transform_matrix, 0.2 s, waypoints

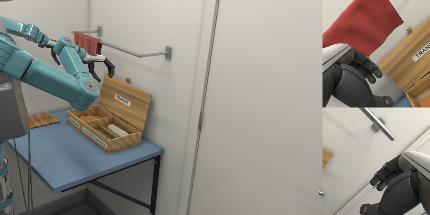R 479 -32 1232, 40 -8 -91, 90 -17 40, 37, tips 15 21 124, 21 73 126, 4 73 125. L 444 414 1198, 31 4 -95, -94 -10 -32, 37, tips 15 -21 124, 21 -73 125, 4 -73 125. Base. Camera -158 -1380 1675, 54 76 -36, 83 -55 9
right matrix: 0.186 0.899 0.397 0.479 0.983 -0.170 -0.075 -0.032 0.000 0.404 -0.915 1.232; gripper: 0.037; thumb: 0.015 0.021 0.124; index: 0.021 0.073 0.126; middle: 0.004 0.073 0.125
left matrix: 0.104 -0.944 0.314 0.444 -0.995 -0.097 0.037 0.414 -0.004 -0.316 -0.949 1.198; gripper: 0.037; thumb: 0.015 -0.021 0.124; index: 0.021 -0.073 0.125; middle: 0.004 -0.073 0.125
base: 0.000 0.000 0.000

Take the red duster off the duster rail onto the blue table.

right matrix: 0.185 0.899 0.397 0.479 0.983 -0.169 -0.075 -0.032 0.000 0.404 -0.915 1.232; gripper: 0.038; thumb: 0.015 0.020 0.124
left matrix: 0.060 -0.947 0.316 0.460 -0.998 -0.056 0.021 0.394 -0.003 -0.316 -0.949 1.198; gripper: 0.038; thumb: 0.016 -0.020 0.125
base: 0.001 0.001 0.036
